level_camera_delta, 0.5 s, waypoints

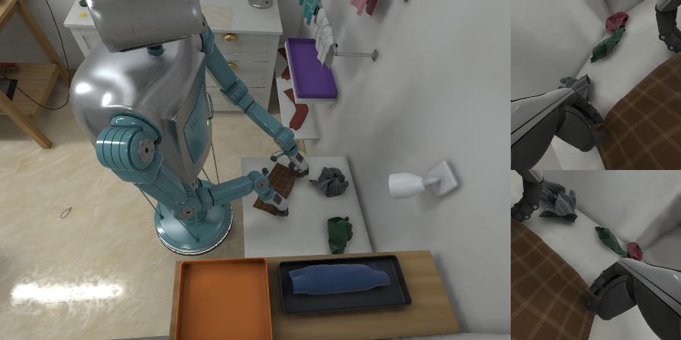R 174 1064 432, 0 100 0, 90 0 -44, 9, tips 16 37 122, 21 59 124, 4 62 124. L 271 1063 615, 0 100 0, -90 0 45, 11, tips 16 -35 122, 21 -59 124, 4 -63 124. Base. Camera 1079, 7 86 51, 100 -8 0

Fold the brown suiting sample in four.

R495500503500500500494t500503500i500497499m500498500 L495500503500500500493t500496500i500504500m500502500 B500500500
